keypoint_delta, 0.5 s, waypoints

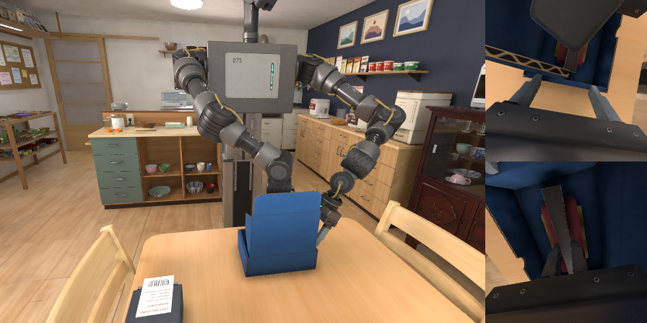R 122 521 706, 0 100 0, 17 0 -99, 17. L 243 494 723, -44 90 -8, -17 0 99, 84. Base. Camera 1290, 1 31 95, 100 -2 0

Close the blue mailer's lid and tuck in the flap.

R499506498499501513503501488 L499512500505502505506502497 B500500500
